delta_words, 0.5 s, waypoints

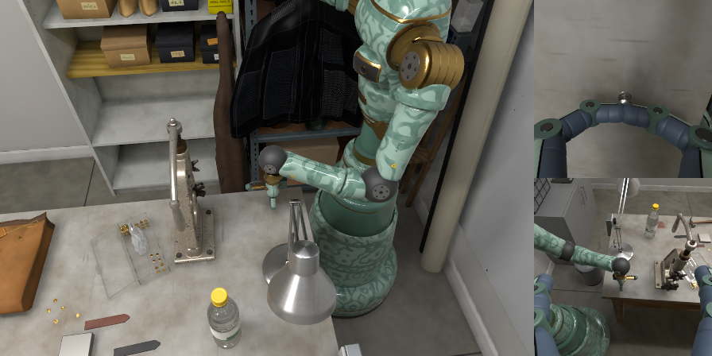R -39 270 848, 17 50 -85, -97 -4 -22, 83, tips 0 -50 96, 0 49 97. L 17 823 614, 0 100 0, -11 0 99, 0, tips 0 3 84, 0 -3 84. Camera 832, 0 76 65, 100 -1 0

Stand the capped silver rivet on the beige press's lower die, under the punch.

R right 1 tipaway 0 L up 4 tipaway 0 open 1t500488488i500520481
